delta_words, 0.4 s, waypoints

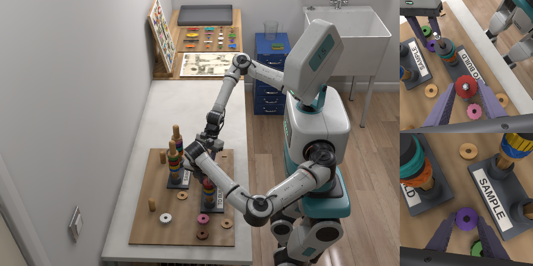R -33 1309 1380, -23 93 -30, -79 0 61, 48. L -10 1177 1165, 17 93 33, 90 -1 -43, 48. Base. Camera 1335, -2 62 78, 100 4 0

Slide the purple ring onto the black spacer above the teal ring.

R right 0 close 10 L right 0 tipaway 0 open 15 B500500500
